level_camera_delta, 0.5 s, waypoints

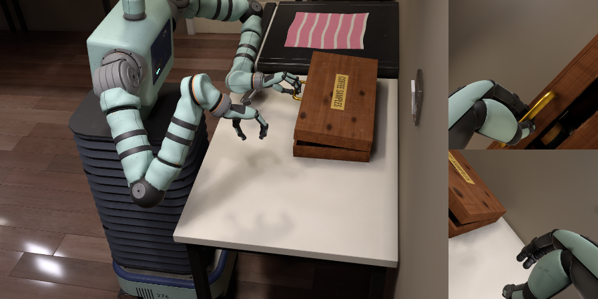R -14 896 1170, 18 98 -1, 98 -18 -7, 35, tips 12 16 104, 18 63 105, 3 63 105. L 139 999 1521, 81 55 -20, -54 83 13, 0, tips 13 -35 103, 18 -45 104, 4 -45 103. Base. Camera 1087, -6 62 78, 100 10 0

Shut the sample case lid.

R499500500500500500499t500500500i500499500m500499500 L494520501500500500500t500491496i499506497m500502499 B500500500
